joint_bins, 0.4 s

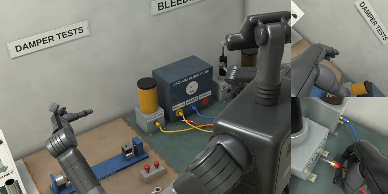R joints 24 65 -39 65 35 -67 123, 392 -687 40, 29 -3 -96, -36 -93 -7, 2, tips 17 35 106, 18 58 109, 7 45 62, -10 43 56, -22 42 51. L joints 38 25 -9 94 68 -61 66, 589 140 387, 14 -97 -17, -96 -18 21, 96, tips 15 12 123, 21 -106 124, 4 -106 125, -13 -107 122, -28 -104 102. Torso joints 395. Base. Camera -305 806 1124, 55 -63 -54, -79 -61 -8

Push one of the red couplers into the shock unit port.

136 122 128 116 125 129 120 0 128 128 128 128 128 128 128 128 128 128 128 128 128 128 128 128 128 128 128 128 128 128 255 128 128 128 128 128 128 128 128 128 128 128 128 128 128 128 128 128 128 128
